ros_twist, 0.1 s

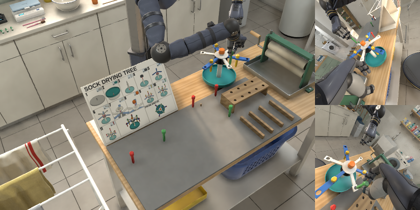R 478 -142 1114, 0 0 -100, 15 99 0, 11, tips 15 33 124, 24 59 125, 6 59 125, -10 42 56, -22 42 50. L 405 159 1061, 0 0 -100, -20 98 0, 35, tips 15 -22 124, 23 -72 125, 6 -72 125, -10 -40 66, -21 -39 60. Base. Camera 685 -1386 1984, -32 63 -71, 91 41 -5

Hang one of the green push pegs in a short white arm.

right_twist: {linear: {x: -0.008, y: -0.004, z: -0.021}, angular: {x: 0.00, y: 0.00, z: 0.00}}
right_gripper: {position: 0.000}
right_thumb: {thumb_x: 0.000, thumb_y: 0.000, thumb_z: 0.000}
right_index: {index_x: 0.000, index_y: 0.000, index_z: 0.000}
right_middle: {middle_x: 0.000, middle_y: 0.000, middle_z: 0.000}
right_ring: {ring_x: 0.000, ring_y: 0.000, ring_z: 0.000}
right_little: {little_x: 0.000, little_y: 0.000, little_z: 0.000}
left_twist: {linear: {x: 0.000, y: 0.000, z: 0.000}, angular: {x: 0.00, y: 0.00, z: 0.00}}
left_gripper: {position: 0.035}
left_thumb: {thumb_x: 0.000, thumb_y: 0.000, thumb_z: 0.000}
left_index: {index_x: 0.000, index_y: 0.000, index_z: 0.000}
left_middle: {middle_x: 0.000, middle_y: 0.000, middle_z: 0.000}
left_ring: {ring_x: 0.000, ring_y: 0.000, ring_z: 0.000}
left_little: {little_x: 0.000, little_y: 0.000, little_z: 0.000}
cmd_vel: {linear: {x: 0.000, y: 0.000}, angular: {z: 0.00}}
